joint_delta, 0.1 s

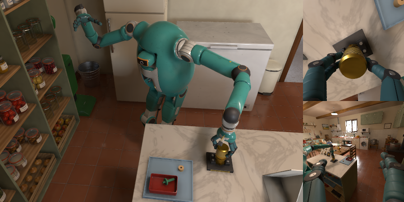R joints 42 55 32 118 -60 76 -104, 382 -231 514, 34 94 -7, 94 -34 1, 126, tips 0 -75 146, 12 74 147, -12 74 147. L joints -22 84 27 80 -92 84 -101, 255 691 104, 0 0 -100, 15 -99 0, 47, tips 0 33 145, 12 -31 147, -12 -32 147. Torso joints 470. Base. Camera 1023 1030 1047, -52 -58 -63, -74 68 -2

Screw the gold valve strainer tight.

R499500499500499500500500 L498504494499504496227485t500484496i500511498m500512498
